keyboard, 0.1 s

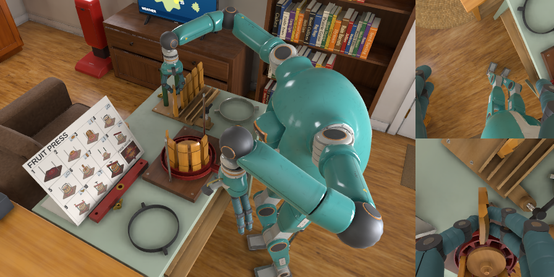R -144 930 1215, 3 100 -2, 96 -2 27, 5, tips 0 -13 145, 12 9 146, -12 8 147. L 60 761 506, -1 100 1, -47 -1 88, 126, tips 0 75 145, 12 -74 147, -12 -74 147. Base. Camera 1129, 0 71 70, 100 0 0

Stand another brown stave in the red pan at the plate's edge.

R> a1 r2 s14 q8 x5
